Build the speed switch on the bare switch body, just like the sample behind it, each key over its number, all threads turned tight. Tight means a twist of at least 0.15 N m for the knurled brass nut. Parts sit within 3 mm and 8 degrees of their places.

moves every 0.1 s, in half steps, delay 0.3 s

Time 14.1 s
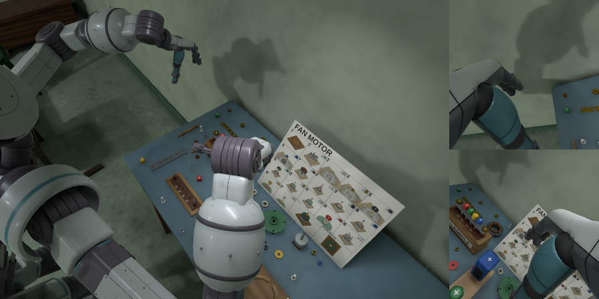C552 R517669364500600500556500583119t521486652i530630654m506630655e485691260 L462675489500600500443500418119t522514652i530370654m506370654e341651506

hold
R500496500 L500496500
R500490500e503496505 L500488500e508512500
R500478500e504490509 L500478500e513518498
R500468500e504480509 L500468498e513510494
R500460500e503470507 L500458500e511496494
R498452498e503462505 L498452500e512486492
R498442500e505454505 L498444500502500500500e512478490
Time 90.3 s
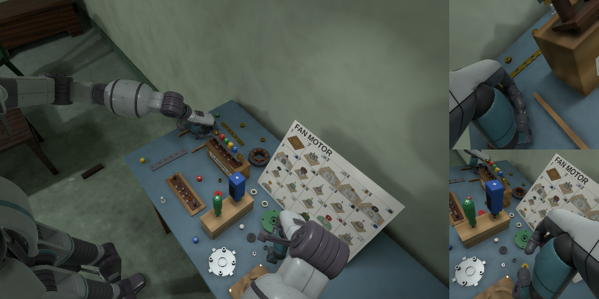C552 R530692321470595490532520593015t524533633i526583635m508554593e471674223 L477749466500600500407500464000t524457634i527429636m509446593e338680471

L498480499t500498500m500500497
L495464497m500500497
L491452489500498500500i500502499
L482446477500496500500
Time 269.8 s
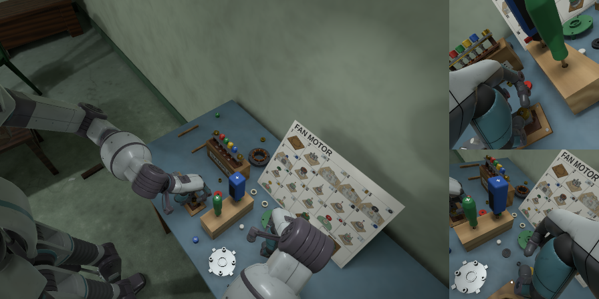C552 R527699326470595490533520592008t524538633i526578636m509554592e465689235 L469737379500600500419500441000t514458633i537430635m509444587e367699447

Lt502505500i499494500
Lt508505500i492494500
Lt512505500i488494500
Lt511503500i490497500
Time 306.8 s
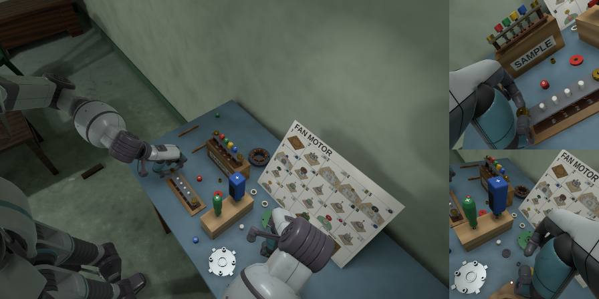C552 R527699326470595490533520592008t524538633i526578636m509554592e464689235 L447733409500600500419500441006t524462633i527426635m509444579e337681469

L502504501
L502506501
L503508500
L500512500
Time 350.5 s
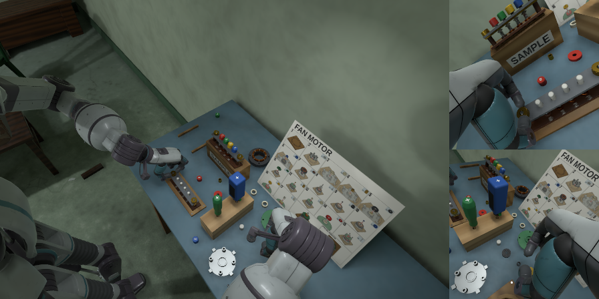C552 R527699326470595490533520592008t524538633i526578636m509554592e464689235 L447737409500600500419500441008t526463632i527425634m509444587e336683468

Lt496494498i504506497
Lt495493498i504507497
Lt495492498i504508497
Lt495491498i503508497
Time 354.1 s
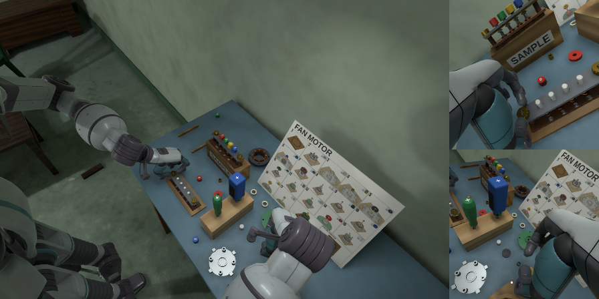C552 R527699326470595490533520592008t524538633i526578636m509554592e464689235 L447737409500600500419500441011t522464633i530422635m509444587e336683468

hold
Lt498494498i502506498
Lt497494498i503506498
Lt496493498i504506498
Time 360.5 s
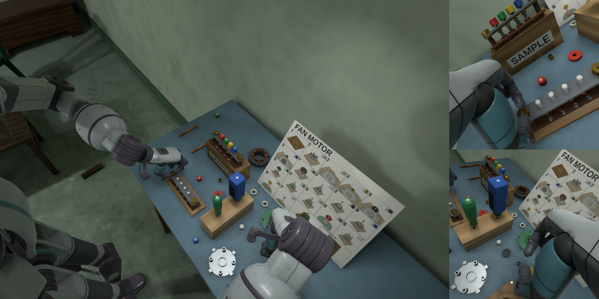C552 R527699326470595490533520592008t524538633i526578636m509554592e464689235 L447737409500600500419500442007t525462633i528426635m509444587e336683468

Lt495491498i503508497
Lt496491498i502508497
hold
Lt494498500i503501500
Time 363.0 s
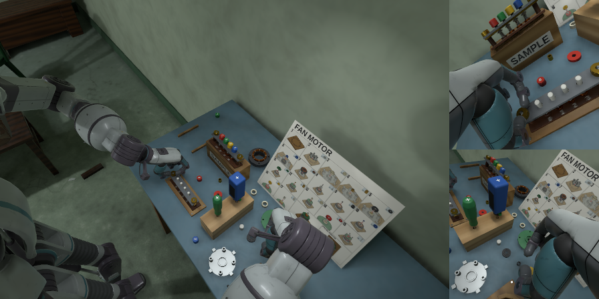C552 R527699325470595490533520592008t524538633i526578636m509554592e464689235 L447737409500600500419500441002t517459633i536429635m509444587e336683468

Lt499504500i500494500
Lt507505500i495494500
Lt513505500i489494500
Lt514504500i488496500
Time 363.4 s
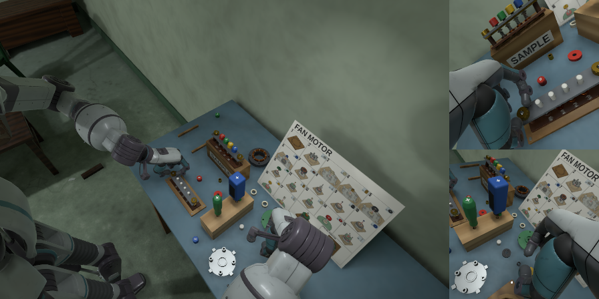C552 R527699326470595490533520592008t524538633i526578636m509554592e464689235 L447737409500600500419500441004t510460633i540427635m509444587e336683468

Lt509501500i492500500
Lt504497499i497505499
Lt501493499i500508499
Lt499493498i501508498
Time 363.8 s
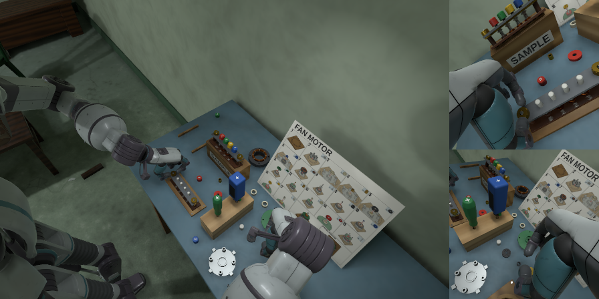C552 R527699326470595490533520592008t524538633i526578636m509554592e464689235 L447737409500600500419500441011t525464633i527422635m509444587e336683468

hold
Lt499494498
Lt499494498i502506498
Lt498494498
Li503506497
Lt497494498
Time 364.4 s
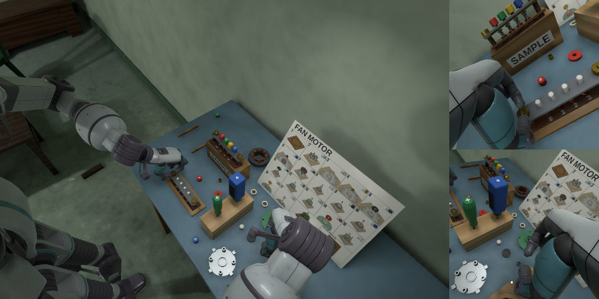C552 R527699326470595490533520592008t524538633i526578636m509554592e464689235 L447737409500600500419500441007t525462633i527426635m509444587e336683468

Lt497494498i502507497
Li502507497
Lt498500500i502501499
Lt497502500i502499499
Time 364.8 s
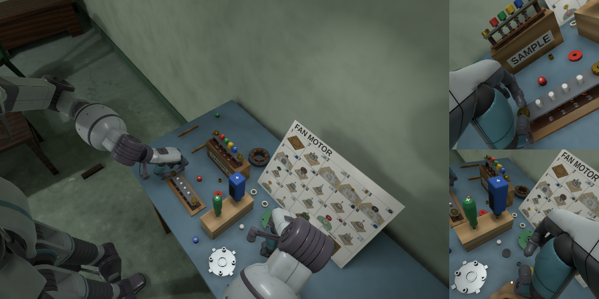C552 R527699326470595490533520592008t524538633i526578636m509554592e464689235 L447737409500600500419500441006t523461633i529426635m509444587e336683468

Lt497503500i502496500
Lt499502500i501496500
Lt502502500i498497500
Lt505501500i495498500
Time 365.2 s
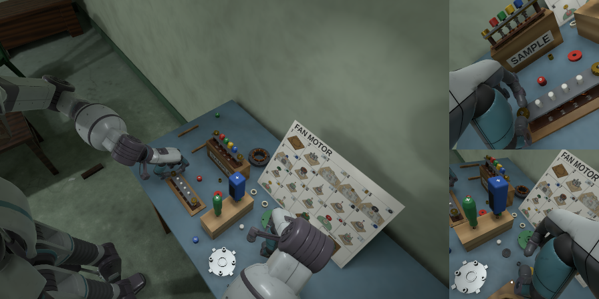C552 R527699326470595490533520592008t524538633i526578636m509554592e464689235 L447737409500600500419500441007t520462632i532426635m509444587e336683468

Lt506501500i494499500
Lt505500500i496500500
Lt503498500i499503500
Lt501495499i500507499
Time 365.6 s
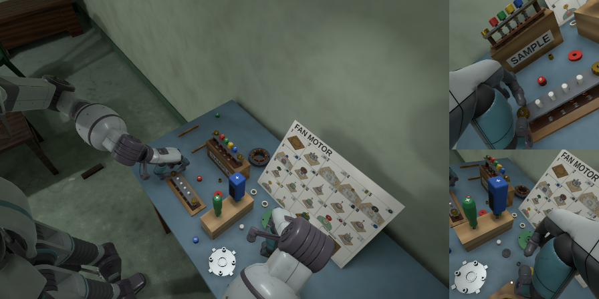C552 R527699326470595490533520592008t524538633i526578636m509554592e464689235 L447737409500600500419500441011t522464633i529422635m509444587e336683468

Lt501492498i501509498
Lt499493498
hold
hold
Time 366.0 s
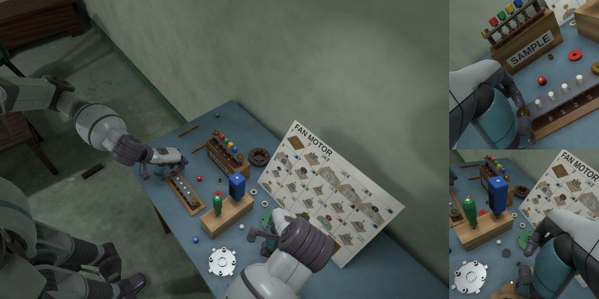C552 R527699326470595490533520592008t524538633i526578636m509554592e464689235 L447737409500600500419500442008t526463633i527425635m509444587e336683468

hold
Lt499495498
Lt498494498i502506497
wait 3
Lt499496499i501505498
Lt499500499i501500499
Lt499503500i502496500
hold
Li500497500
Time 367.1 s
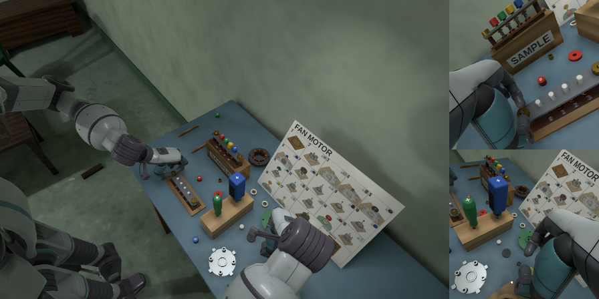C552 R527699326470595490533520592008t524538633i526578636m509554592e464689235 L447737409500600500419500441006t524461633i528425635m509444587e336683468

Lt501501500i499499500
Li498499500
Lt499500500i501500500
Lt500500501i499499500m500501502
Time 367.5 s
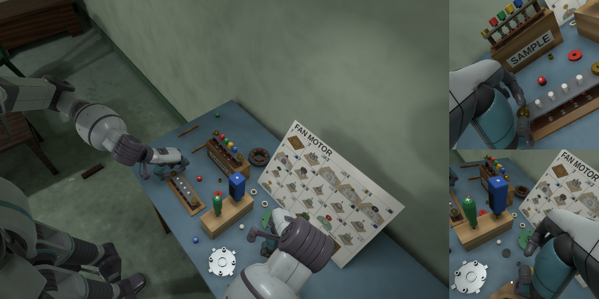C552 R527699326470595490533520592008t524538633i526578636m509554592e464689235 L447737409500600500419500441011t523464633i530422635m509444587e336683468

Li497497500m500501505
Li497497500m500501505
Li498499500m500501504
Lt500499500
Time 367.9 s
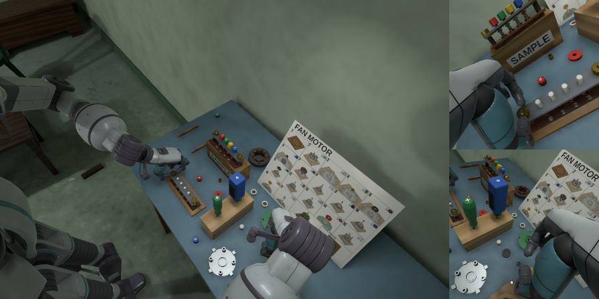C552 R527699326470595490533520592008t524538633i526578636m509554592e464689235 L447737409500600500419500442011t523464633i528421635m509445588e336683468

L500500500500492500500i500501500
L500500500500472500500
L498502499500454500500
L498502499500444500500e533554450
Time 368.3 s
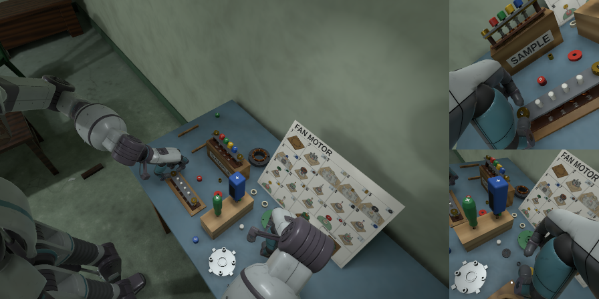C552 R527699326470595490533520592008t524538633i526578636m509554592e464689235 L447737409500600500419500441011t524464633i526419635m509446593e336683468

L498502499502442501500
L498500499502442501500
L498500496502448501500e537544445
L498500499502468501500
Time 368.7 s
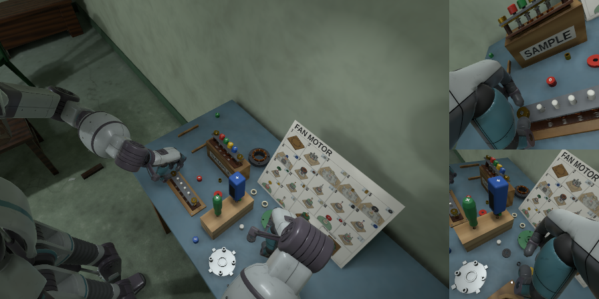C552 R527699326470595490533520592008t524538633i526578636m509554592e464689235 L447737409501600499441500419011t524464634i526420635m509446593e339690461

hold
hold
L498502499
Li500501500
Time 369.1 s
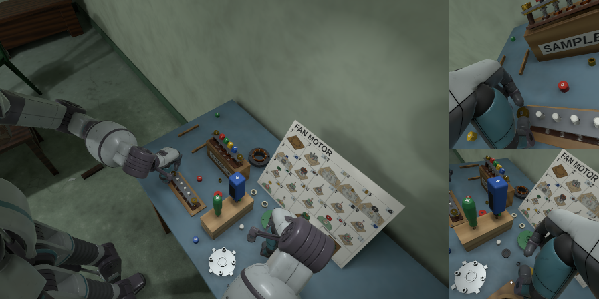C552 R527699326470595490533520592008t524538633i526578636m509554592e464689235 L447737409501600499467499406011t524464634i526420635m509446593e345698452

Lt500497500i500504500
L502500501t500496500i500505500
Li500505500
Lt501502500i501505500
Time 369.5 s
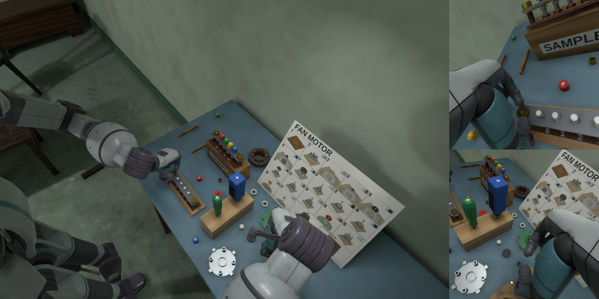C552 R527699326470595490533520592008t524538633i526578636m509554592e464689235 L447737409500600500467500406010t524464633i526420635m509446593e346699452

Lt501500499i500501499
Lt501493496i501507496m500500497
Lt501485493i502512493m500501496
Lt502482492i503515492
Lt502484493m500500496
Lt502483493i503517492m500500496
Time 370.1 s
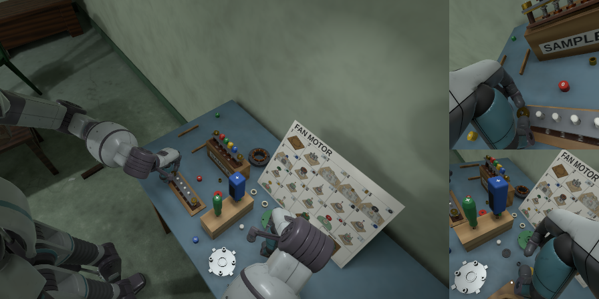C552 R527699326470595490533520592008t524538633i526578636m509554592e464689235 L447737409500600500467500406006t524462633i527425635m509446592e346699452

L500500500500510500500m500500496
L500500500500524500500i503517491m500500496
L502502501500534500500t502483492m500500496
L502502501500538500500
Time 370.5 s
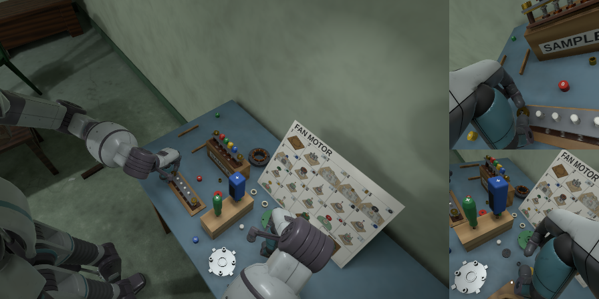C552 R527699326470595490533520592008t524538633i526578636m509554592e464689235 L447737409500600500467500406004t524460633i527425635m509446587e346699452

L502502501499538502500m500500497
L502502501499538502500e480462542
L504502501498538499500m500499498
L504502501498538499500
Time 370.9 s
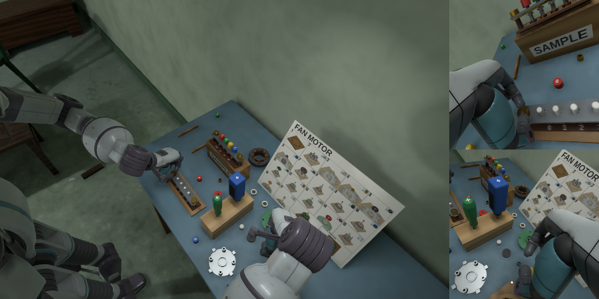C552 R527699326470595490533520592008t524538633i526578636m509554592e464689235 L447737409500600501448501414004t525460633i526426636m509446582e342694457

L504502501498538499500
L504502501500538500500m500498499
L503502500500532500500
L503502500498522499500
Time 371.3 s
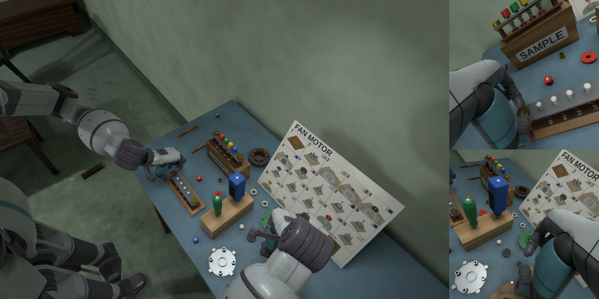C552 R527699326470595490532520592008t524538633i526578636m509554592e464689235 L447737409500600500428500430005t526460633i527426636m509446580e338687465

L503502500498516499500
L503502500500514500500
L503502500500514500500e498482513
L503502500500514500500
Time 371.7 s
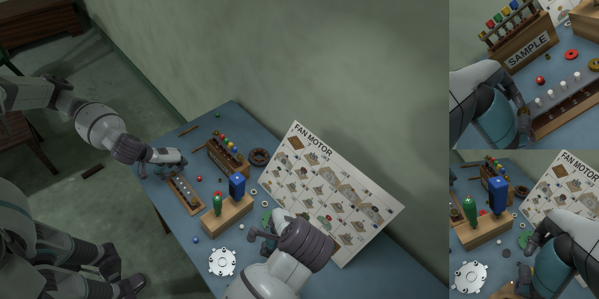C552 R527699326470595490533520592008t524538633i526578636m509554592e464689235 L447737409500600500415500447006t526461633i527426636m509444579e334681469

L503502500500514500500
L503502500500514500500
L500500500500500500500
Lt498483492i504517490
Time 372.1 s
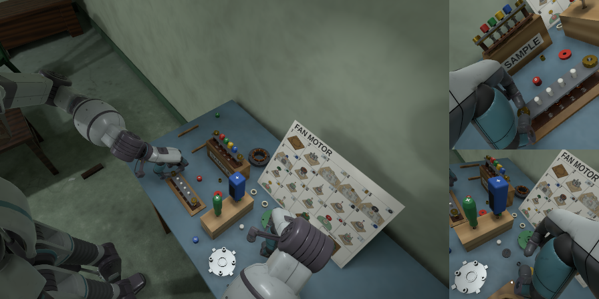C552 R527699326470595490533520592008t524538633i526578636m509554592e464689235 L447737409500600500411500455006t527461633i527426636m509444579e334678472

hold
hold
hold
Lt499485493i497515491
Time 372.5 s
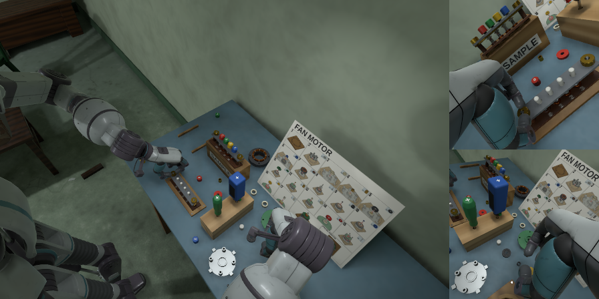C552 R527699326470595490533520592008t524538633i526578636m509554592e464689235 L447737409499600500410500456005t527460633i527426636m509444579e333678472

Lt499493497i497508496
Lt501500500i501500500
Lt502501500i502500500
Li501499500
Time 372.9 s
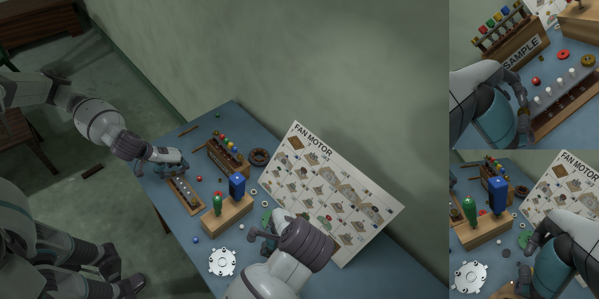C552 R527699326470595490533520592008t524538633i526578636m509554592e464689235 L447737409500600500410500456005t525460633i533426635m509444579e333678472

Lt500501500i500499500
Lt500502500i500497500m500501502
Lt500505500i500494500m500501503
Li499494500
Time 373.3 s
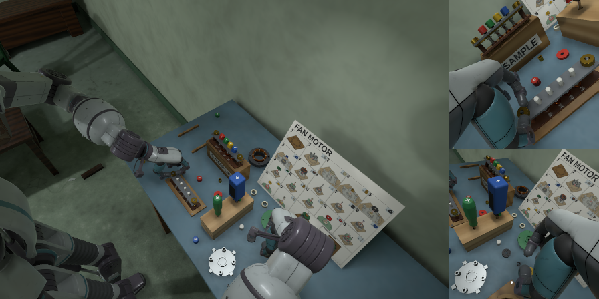C552 R527699326470595490533520592008t524538633i526578636m509554592e464689235 L447737409500600500410500456007t526462634i533425636m509444579e333678472

Lt499502500i498497500m500500503
Lt499499500i497500500m500501506
L501500498500484500500i496501500m500500507
L501502498500464500500t499498500m500500507
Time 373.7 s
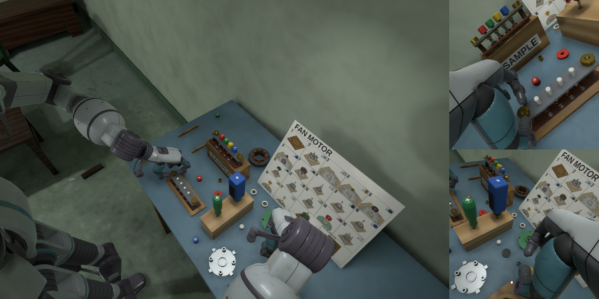C552 R527699326470595490533520592008t524538633i526578636m509554592e464689235 L447737409500600500410500457014t526466633i532419636m509445582e333678472

L500502497500452500500i497500500m500500506
L500500497501448498500e530550458
L500500497501460498500
hold
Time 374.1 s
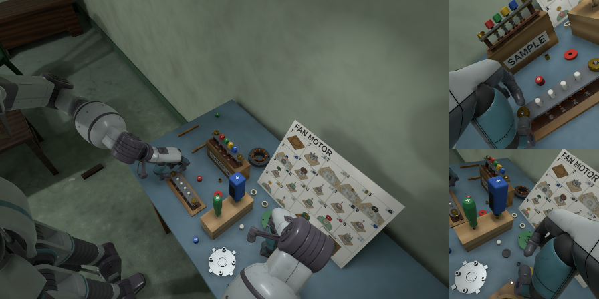C552 R527699326470595490533520592008t524538633i526578636m509554592e464689235 L447737409500600500418500443012t525464633i528420636m509445590e335681469

hold
L500500500502500501500
L500500500
Lt500498500i500503500
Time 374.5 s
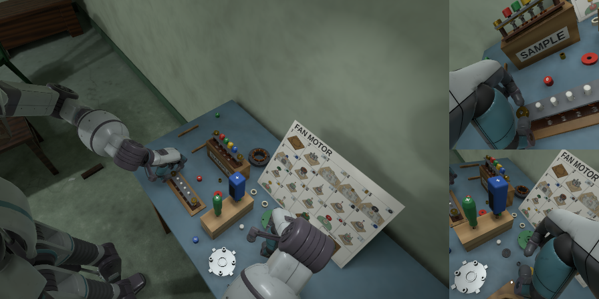C552 R527699326470595490533520592008t524538633i526578636m509554592e464689235 L447737409500600500432500427011t524464634i527420636m509446593e338688463

Lt500496500i500505500
L500500503i500506500
Lt500501500i500506500
Lt500500499i500502499
L500500500t501492496i502507496m500500498
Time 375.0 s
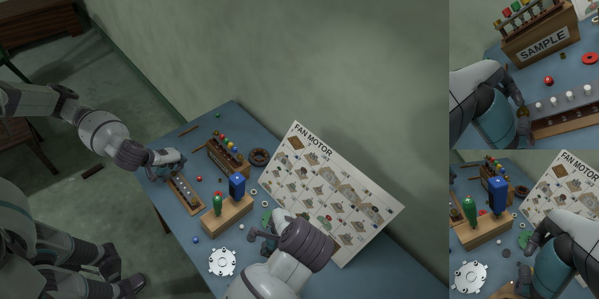C552 R527699326470595490533520592008t524538633i526578636m509554592e464689235 L447737409500600500432500427009t524463634i527422636m509446593e339688463

Lt501484493i502512493m500501496
Li502512493
Li502512494m500500496
Lm500500496
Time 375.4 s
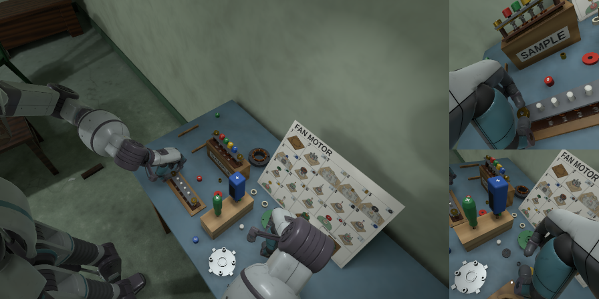C552 R527699326470595490533520592008t524538633i526578636m509554592e464689235 L447737409500600500432500427007t524463633i527426635m509446592e339688463

L500500500500504500500i503513494m500500496
L502500501500516500500t502486494i503513493m500500496
L502500501500528500500m500500496
L502500501499534502500t502484494i502515492m500500496
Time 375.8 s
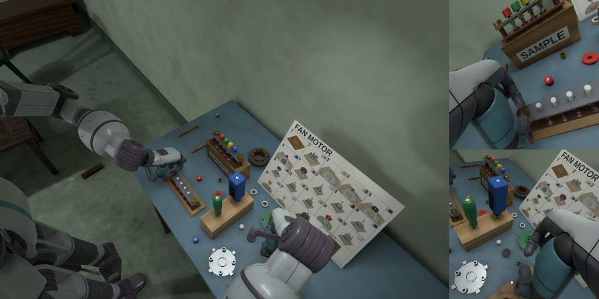C552 R527699326470595490533520592008t524538633i526578636m509554592e464689235 L447737409500600500432500427005t524461633i527426635m509446587e339688463

L503500500499536502500t501483493i502516491m500500496
L503500500498538499500t501483492i503517490m500499497e481458533
L503500500498538499500
L503500500498538499500t500483492i503517490m500498499
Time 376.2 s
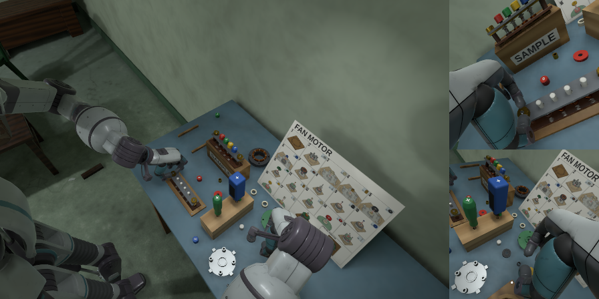C552 R527699326470595490533520592008t524538633i526578636m509554592e464689235 L447737409500600501421500438005t525461633i528426636m509446582e336684467

L503500500499536502500
L503502500500528500500
L502502501498518499500
L500502503498514499500
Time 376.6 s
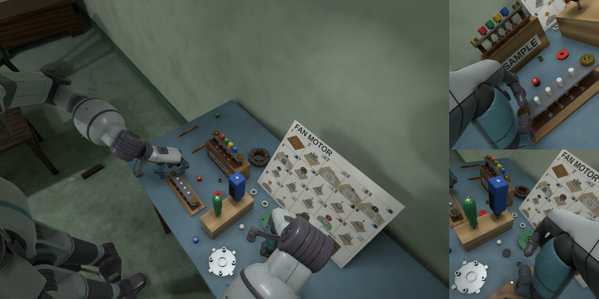C552 R527699326470595490533520592008t524538633i526578636m509554592e464689235 L447737409500600501408500460005t527461633i531426636m509445579e333677473

L502502501500514500500
L502502501500514500500
L500500500500498500500
hold
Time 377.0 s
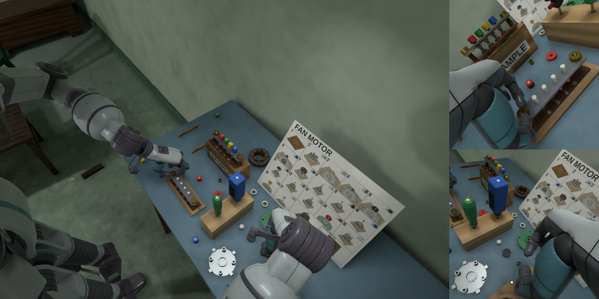C552 R527699326470595490533520592008t524538633i526578636m509554592e464689235 L448737409500600500404500474006t527461634i529426636m509444579e331673475

hold
hold
hold
Lt499487494i501512493
